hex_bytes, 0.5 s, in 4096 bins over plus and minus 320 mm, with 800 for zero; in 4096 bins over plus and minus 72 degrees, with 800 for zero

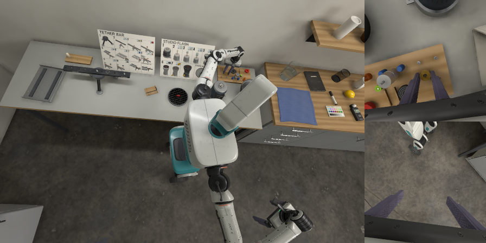R 580 963 -147, 0 100 0, 83 0 55, 128. L 551 1179 937, 0 100 0, -98 0 18, 32. Base. Camera 1218, 12 93 35, 99 -12 0

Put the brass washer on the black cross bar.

8008008008008008000008A58DF5F07F98029A8CB9800800800
